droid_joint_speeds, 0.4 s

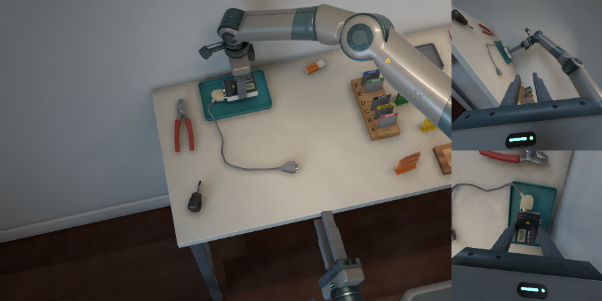R joints -64 119 23 46 132 -69 150, 550 -801 66, 1 -1 -100, -1 -100 1, 59. L joints 46 7 -68 108 -113 25 56, 451 -310 178, -1 -100 -2, -31 -1 95, 34. Torso joints 693. Camera 665 144 1473, -2 -47 -88, -98 20 -8

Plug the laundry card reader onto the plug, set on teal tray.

[-0.01, 0.00, 0.00, 0.00, 0.01, 0.00, 0.00, 0.61, 0.00, 0.00, 0.00, 0.00, 0.00, 0.00, 0.00, 0.74, 0.000]
